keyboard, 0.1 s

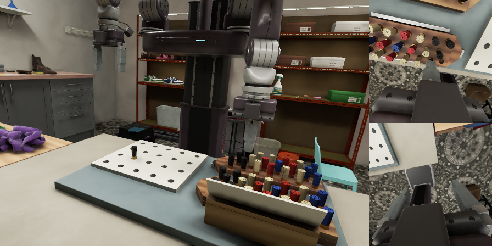R -262 22 782, 0 100 0, -91 0 42, 94. L 175 186 517, 0 100 -1, -91 0 41, 0. Base. Camera 270, 2 25 97, 100 -6 0

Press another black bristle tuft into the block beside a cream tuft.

L> r14
